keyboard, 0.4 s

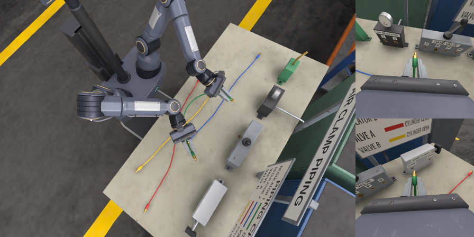R -25 889 146, 36 52 -77, -90 0 -43, 12. L 156 891 408, 67 63 -38, -49 0 -87, 12. Base. Camera 1062, -9 94 33, 100 10 0

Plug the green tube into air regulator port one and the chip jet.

R> d39 r16 w59 i2 q16 j2 x12 L> a1 r17 w2 k1 e5 l1 x12
